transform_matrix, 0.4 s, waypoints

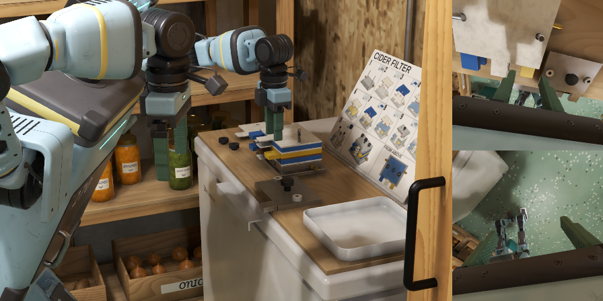R 354 -247 302, 0 0 -100, 0 -100 0, 110. L 447 390 127, -1 0 -100, 47 -88 0, 42. Base. Camera 648 -1357 748, -17 92 -35, 98 17 -3
right matrix: 1.000 0.000 0.000 0.354 0.000 -1.000 0.000 -0.247 0.000 0.000 -1.000 0.302; gripper: 0.110
left matrix: 0.880 0.475 -0.008 0.447 0.475 -0.880 0.001 0.390 -0.007 -0.005 -1.000 0.127; gripper: 0.042
base: 0.000 0.000 0.000

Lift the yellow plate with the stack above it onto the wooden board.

left matrix: 0.880 0.475 -0.009 0.447 0.475 -0.880 0.000 0.389 -0.008 -0.004 -1.000 0.075
